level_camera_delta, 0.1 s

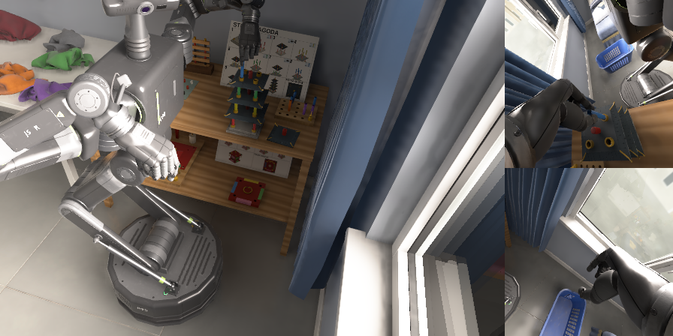R -159 597 572, 0 100 -1, 99 -1 -16, 23, tips 15 20 125, 15 73 125, 7 44 74, -10 40 66, -22 39 59. L 19 679 1244, -3 100 0, 1 0 100, 3, tips 15 -31 125, 17 -52 126, 6 -45 65, -10 -42 58, -22 -41 52. Base. Camera 1757, 6 70 71, 100 -8 0

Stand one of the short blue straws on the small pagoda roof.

R500500500500500500500t500500500i500500500m500500500r500500500l500500500 L500505500500500500497t502489497i501505499m500500501r500500500l500500500 B500500500
